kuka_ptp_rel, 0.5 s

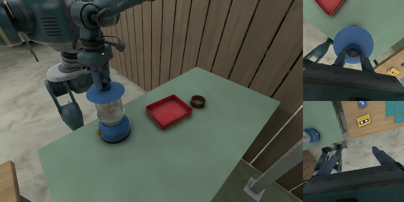R joints 154 -12 118 104 30 75 114, 323 -446 453, 0 0 -100, 0 -100 0, 110. L joints 108 11 -104 97 107 -78 110, 407 -17 280, 0 0 -100, 48 -88 0, 42. Torso joints 435. Base. Camera 858 -179 570, -58 50 -65, 65 76 0

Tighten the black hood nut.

R: PTP_REL {A1 -0.04, A2 0.05, A3 0.00, A4 -0.09, A5 0.00, A6 0.04, A7 0.02}
L: PTP_REL {A1 0.87, A2 -0.58, A3 -1.07, A4 -0.39, A5 0.96, A6 0.80, A7 18.74}
L: GRIP(0.0)
